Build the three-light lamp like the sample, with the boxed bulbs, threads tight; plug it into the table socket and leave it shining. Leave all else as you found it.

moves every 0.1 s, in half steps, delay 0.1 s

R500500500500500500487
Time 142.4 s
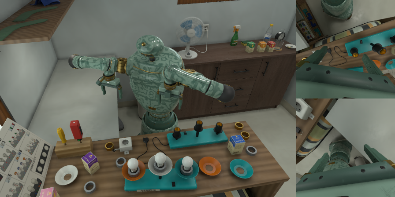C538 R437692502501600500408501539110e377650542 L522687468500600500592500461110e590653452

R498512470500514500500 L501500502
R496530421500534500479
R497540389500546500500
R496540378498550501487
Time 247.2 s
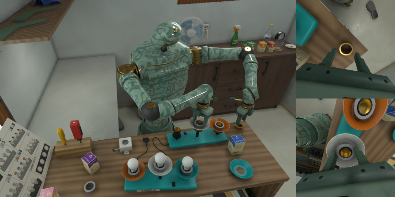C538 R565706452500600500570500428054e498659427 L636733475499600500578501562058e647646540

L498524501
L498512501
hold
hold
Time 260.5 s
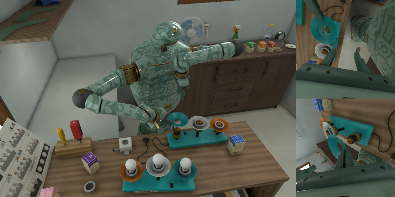C538 R524696443564567537441574467003e419642432 L538674474501600500485500599058e607613496

hold
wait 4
L502498504
hold
hold
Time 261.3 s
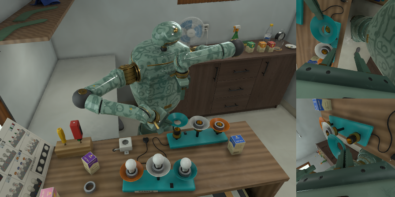C538 R524696443564567537441574467003e419642432 L538674474501600500485500599058e607613496

hold
R501530497499502498500
R500558496496504497500
R500552496
R499534498499502498500
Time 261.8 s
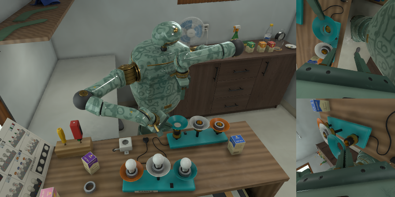C538 R524704442565567535442574467003e420646431 L538674474501600501485500599058e607613496

R498526501
R498522501
R501524502
R501526502
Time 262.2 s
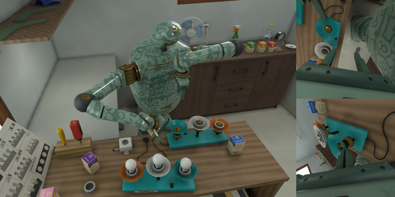C538 R524710442566567535442574467003e421648431 L538674474501600500485500599058e607613496

R500522500
R500516500
R500508500
hold
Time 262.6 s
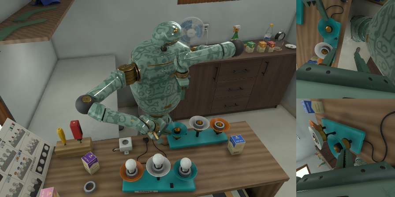C538 R524715442566567535442574467003e422650430 L538674474501600500485500599058e607613496

hold
R499498503500500500511
hold
hold
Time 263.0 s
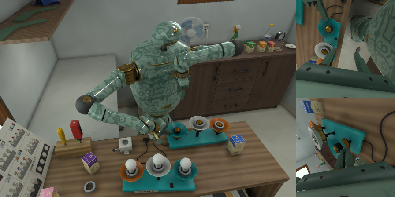C538 R524715442566567535442574467014e421650430 L538674474501600501485500599058e607613496

R500500500
R496494497
R475462486499506503500
R453426474498512505510
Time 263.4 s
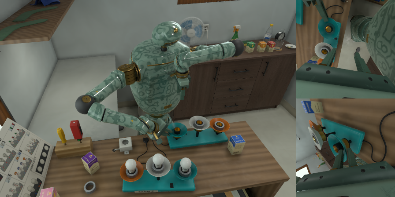C538 R522711440566567533441574468014e418648432 L538674474500600501485499599058e607613496

R445404467495526512500
R444398461493540517517
R435406452495546521500
R422420443497548521509
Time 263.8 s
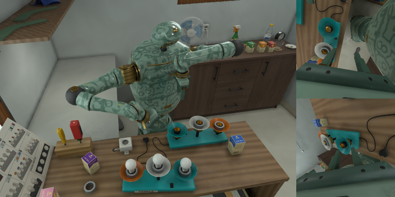C538 R509690431564576513426565482033e404645445 L538674474500600501485500599058e607613496

R409436436497548521500
R399448430500548522509
R394462428502550521500
R391476427505550522508
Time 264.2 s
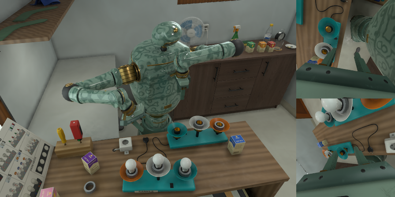C538 R487679416552585492416553512051e397649455 L538674474500600501485500599058e607613496

R388490425506548521500
R386500426506548521509e495512512
R387510427509550522500e498510505
R388520429511550521503e501504502
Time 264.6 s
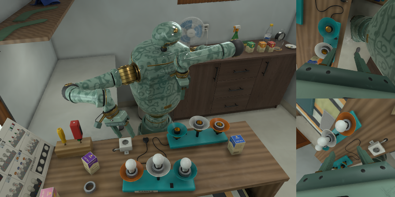C538 R463678400534592481419539545068e395651458 L538674474501600501485500599058e608613496

R389532431512550519500e503498496
R390544435514550518500e504496491
R398558440515548517500
R407570444516548514500
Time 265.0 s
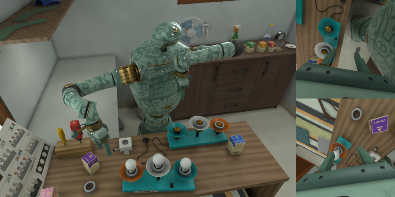C538 R440688386516597483437523574071e396651456 L538674474501600500485500599058e607613496

R416584451516550514500
R425598459518550513500
R443610471519548511500
R460614482518546509500
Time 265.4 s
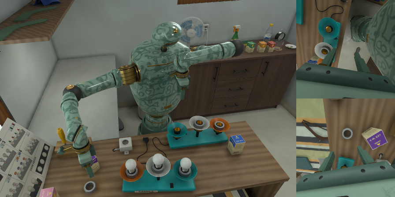C538 R425709376503600494467507594071e401649449 L538674474501600500485500599058e607613496

R478594491512534505500e527496464
R490568498506520504500e521500476
R496534502503510501500
hold
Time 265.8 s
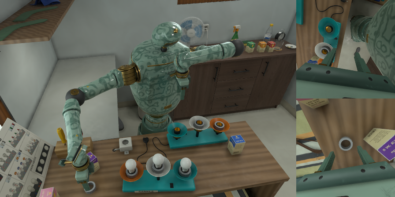C538 R422724375500600501485499599071e406649443 L538674474501600500485500599058e607613496

R500500500
hold
hold
R498528501498500501492
R494554501498500501491
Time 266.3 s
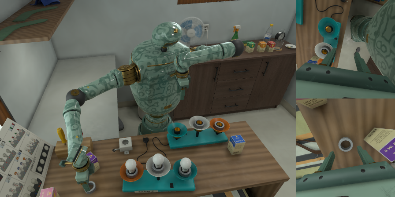C538 R422727375500600500485500599069e406650443 L538674474501600500485500599058e607613496

R494554501
R498538501
R501522502
R501510502
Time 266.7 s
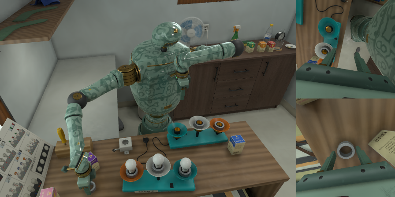C538 R421736375500600500485500599062e408652441 L538674474501600501485500599058e607613496

hold
R500500500
R500500500500500500487
hold
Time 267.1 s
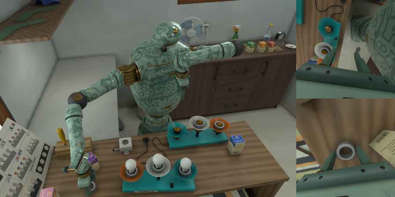C538 R421737375500600500485500599054e408652440 L538674474501600501485500599058e607613496

hold
hold
R501498502500500500494
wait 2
R501450502500496500500 L516452510
R504402503500488500500 L532406519
